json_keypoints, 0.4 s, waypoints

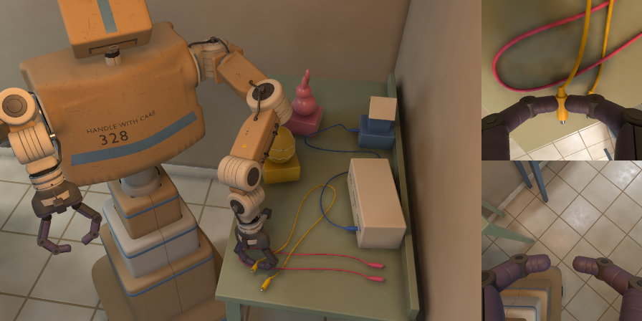R 402 -248 263, 44 1 -90, -2 -100 -2, 22, tips 0 -19 130, 0 19 130. L 494 130 21, 16 3 -99, 86 49 15, 5, tips 0 11 128, 0 -10 129. Base. Camera 1087 -243 1056, -64 36 -68, 51 86 -2
{"right": {"points": [348.6, -249.9, 370.2, 402.3, -227.5, 263.2, 401.7, -269.2, 262.3], "thumb": [0.0, -19.5, 130.1], "index": [0.0, 18.8, 130.2]}, "left": {"points": [475.2, 125.7, 139.8, 504.5, 135.7, 23.2, 483.5, 123.7, 19.5], "thumb": [0.0, 10.7, 128.3], "index": [0.0, -10.4, 129.4]}, "base": [0.0, 0.0, 0.000]}

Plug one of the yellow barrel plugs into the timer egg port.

{"right": {"points": [348.5, -247.8, 370.6, 402.2, -225.7, 263.6, 401.5, -267.3, 262.7], "thumb": [0.0, -19.6, 130.2], "index": [0.0, 19.0, 130.3]}, "left": {"points": [429.9, 220.7, 140.0, 477.4, 221.0, 29.3, 466.2, 204.7, 26.3], "thumb": [0.0, -7.3, 115.0], "index": [0.0, 18.4, 105.9]}, "base": [0.1, -0.1, 0.000]}
